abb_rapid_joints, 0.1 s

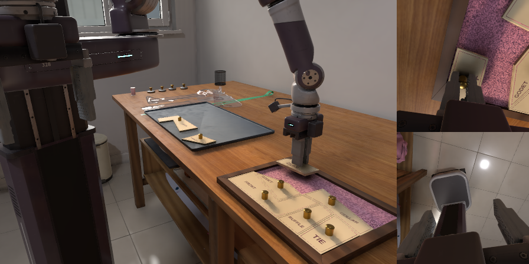R joints -3 6 26 131 0 17 4, 304 -173 276, 0 0 -100, 0 -100 0, 94. L joints 26 58 40 59 0 23 -45, 447 379 45, 1 0 -100, -32 -95 0, 14. Torso joints 852. Base. Camera 671 -324 380, -59 73 -34, 78 62 -3
T_ROB_R: MoveAbsJ [-3.5,5.8,26.5,130.7,0.0,17.1,3.5], vmax, fine, tool0;
T_ROB_R: g_MoveTo 94.0;
T_ROB_L: MoveAbsJ [26.3,57.9,39.7,58.9,0.3,23.0,-45.3], vmax, fine, tool0;
T_ROB_L: g_MoveTo 13.9;
Set_torso [851.7];
Set_base [0.0,0.0,0.0];

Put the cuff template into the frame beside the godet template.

T_ROB_L: MoveAbsJ [25.6,58.1,39.6,58.8,-1.4,23.1,-43.0], vmax, fine, tool0;
T_ROB_L: g_MoveTo 0.0;
Set_base [0.1,0.0,0.0];
